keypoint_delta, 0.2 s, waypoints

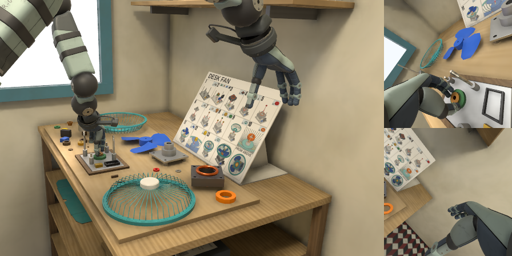R 159 157 702, 0 100 0, 86 0 52, 81, tips 13 -10 103, 18 89 104, 3 90 105, -11 90 102. L -282 422 1084, 0 100 0, 3 0 -100, 22, tips 12 -22 105, 20 -59 105, 6 -56 105, -9 -33 56. Base. Camera 469, 1 30 96, 100 -4 0

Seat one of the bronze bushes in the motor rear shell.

R500501500 L499501500502501497502500506t500500500i500502500m500497501r500500500 B500500500
